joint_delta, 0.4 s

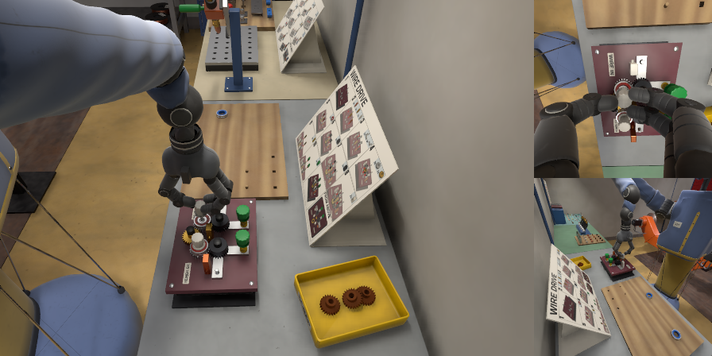R joints 129 37 -129 129 -61 15 -164, 598 -189 124, 0 0 -100, 94 -35 0, 13, tips 0 -19 158, 15 17 160, -15 17 160. Torso joints 608. Base. Camera 590 -725 730, 21 67 -71, 96 -29 1

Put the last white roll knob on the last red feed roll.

R461513526500477475497487t500508496i500490494m500490494 T501 B500500500
